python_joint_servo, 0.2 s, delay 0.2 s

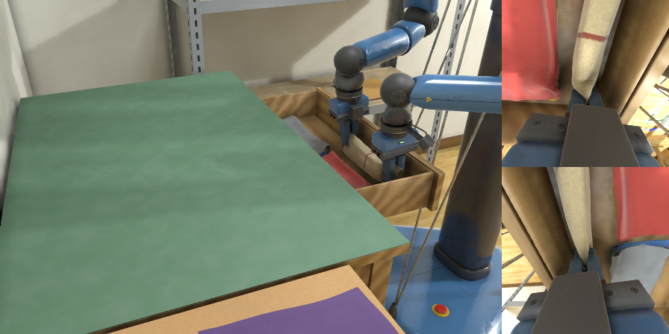R joints -21 -21 109 2 -93 -68, 265 -136 730, -10 0 -100, 100 -1 -10, 13. L joints -35 -15 104 3 -93 -56, 268 70 724, -10 0 -99, -99 2 10, 12. Torso joints 687. Base. Camera 917 842 1312, -30 -81 -50, -93 36 -2
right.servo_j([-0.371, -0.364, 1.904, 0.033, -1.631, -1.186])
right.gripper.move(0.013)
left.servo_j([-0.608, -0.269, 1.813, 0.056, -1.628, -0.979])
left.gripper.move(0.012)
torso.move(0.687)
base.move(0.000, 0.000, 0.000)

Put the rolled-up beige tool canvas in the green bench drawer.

right.servo_j([-0.362, -0.355, 1.872, 0.032, -1.596, -1.196])
right.gripper.move(0.007)
left.servo_j([-0.605, -0.260, 1.775, 0.046, -1.588, -0.979])
left.gripper.move(0.006)
